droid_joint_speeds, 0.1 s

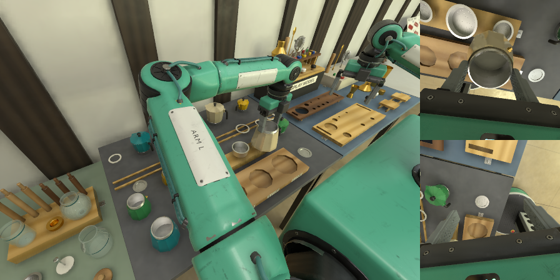R joints 103 95 -75 126 -74 112 -78, 352 -477 263, 1 0 -100, -92 -38 -1, 110. L joints 106 -4 -94 91 106 -85 96, 449 -170 192, 0 1 -100, 4 -100 -1, 72. Torso joints 583. Base. Camera 109 314 619, 62 -41 -68, -55 -84 0

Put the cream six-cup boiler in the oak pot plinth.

[-0.01, 0.01, -0.01, -0.01, 0.01, -0.02, -0.01, 0.00, -0.01, -0.40, -0.04, 0.04, -0.03, 0.13, 0.45, 0.44, 0.004, 0.000, 0.000, 0.00]
